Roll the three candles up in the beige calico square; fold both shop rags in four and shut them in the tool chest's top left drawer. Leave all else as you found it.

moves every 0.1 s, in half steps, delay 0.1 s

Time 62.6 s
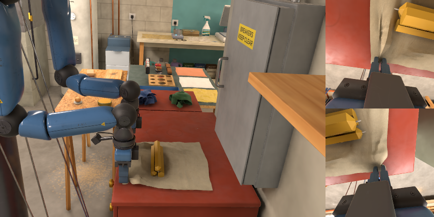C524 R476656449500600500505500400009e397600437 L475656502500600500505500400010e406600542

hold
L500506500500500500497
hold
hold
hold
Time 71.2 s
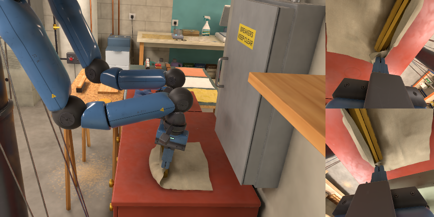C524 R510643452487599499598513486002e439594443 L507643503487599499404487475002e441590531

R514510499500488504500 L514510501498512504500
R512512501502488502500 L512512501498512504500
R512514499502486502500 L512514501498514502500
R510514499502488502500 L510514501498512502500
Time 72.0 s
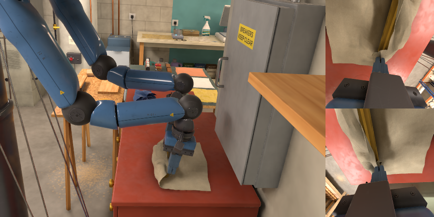C524 R514648452483599499599517502002e445591443 L512646503483599498402483491002e447586530

hold
hold
hold
R502500500 L496510504
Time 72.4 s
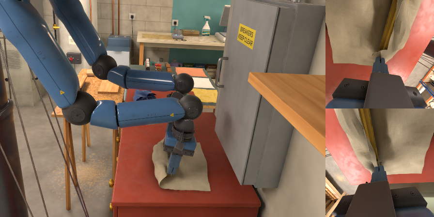C524 R515648452483599499599517502002e445591443 L512646503483599498402483491002e447585530

L496508504
R504498498 L496504504
R504498498 L498500506
R504500498500498500500 L500498506
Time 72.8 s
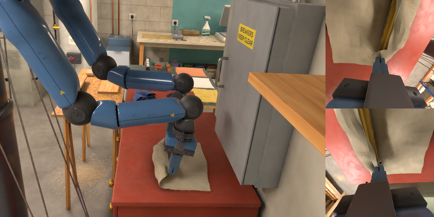C524 R515647452483599499599517502002e446591443 L512646503483599499402483491002e447586530

R504500498 L502498506500502500500
R506500496500498500500 L505500508500504500500
R508502495500498500500 L507504507
R508504495500496500500 L507504507500502500500
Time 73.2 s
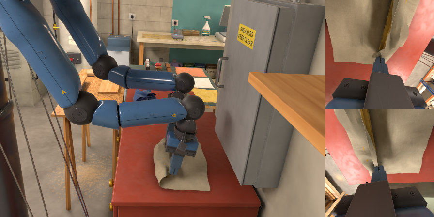C524 R516648451483599499598517503002e447590443 L513646504483599499402483493002e448585530

R508504495 L507506507500504500500
R506504496500498500500 L506506505
R504502498
L500502504
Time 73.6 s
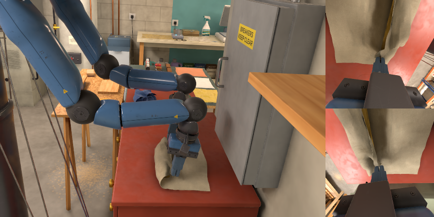C524 R518648451483598499598517505002e448590443 L515647505483598498402483495002e449585530

hold
hold
hold
R500504498 L500504502
R500506500 L500508500
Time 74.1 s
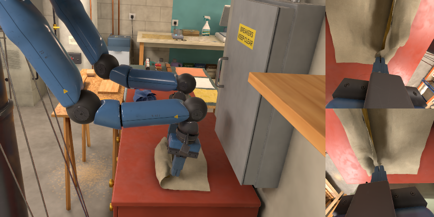C524 R518648451483599499598517505002e448590443 L515647505483599498402483495002e449585530

R500510500 L498512500
R498512502 L498516500
R498512502 L498516498
R500510500 L498512498
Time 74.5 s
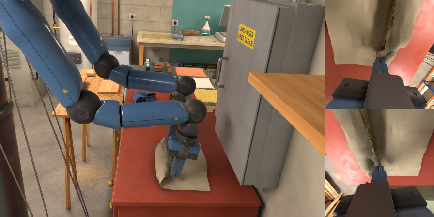C524 R517650451483598499598517505002e448590443 L515649505483598498402483495002e449584530

L498510500
hold
hold
hold
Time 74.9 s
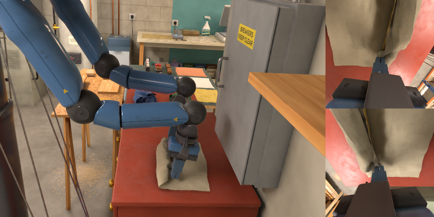C524 R517651451483599499598517505002e448590443 L515650505483599498402483495002e449584530

L500500500500500500500
hold
hold
hold
L500500500500500500500
